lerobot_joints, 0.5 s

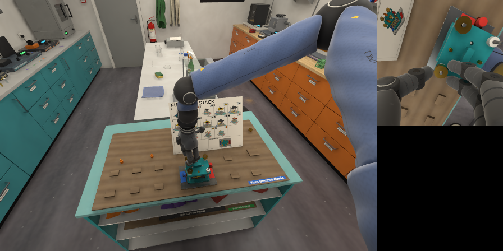R joints 107 22 -117 122 -65 2 -19, 602 -33 141, 1 0 -100, -91 -42 -1, 24, tips 0 -24 176, 15 22 178, -15 22 178. Torso joints 778. Base. Head -4 42. Camera 141 -10 760, 74 -5 -67, -6 -100 0
{"j1.pos": 107.0, "j2.pos": 22.4, "j3.pos": -117.2, "j4.pos": 121.9, "j5.pos": -64.6, "j6.pos": 2.0, "j7.pos": -18.6, "grip.pos": 15, "thumb_x.pos": 0.0, "thumb_y.pos": -23.8, "thumb_z.pos": 176.5, "index_x.pos": 15.2, "index_y.pos": 22.0, "index_z.pos": 177.9, "middle_x.pos": -15.2, "middle_y.pos": 22.4, "middle_z.pos": 178.1, "t1.pos": 777.7, "forward.pos": 0.0, "left.pos": 0.0, "turn_left.pos": 0.0, "pan.pos": -3.6, "tilt.pos": 42.0}

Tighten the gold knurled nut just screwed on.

{"j1.pos": 109.7, "j2.pos": 21.0, "j3.pos": -120.7, "j4.pos": 122.1, "j5.pos": -60.9, "j6.pos": 3.1, "j7.pos": -73.2, "grip.pos": 16, "thumb_x.pos": 0.0, "thumb_y.pos": -23.6, "thumb_z.pos": 176.4, "index_x.pos": 15.2, "index_y.pos": 22.1, "index_z.pos": 177.9, "middle_x.pos": -15.2, "middle_y.pos": 22.5, "middle_z.pos": 178.1, "t1.pos": 778.6, "forward.pos": 0.0, "left.pos": 0.0, "turn_left.pos": 0.0, "pan.pos": -3.8, "tilt.pos": 42.0}
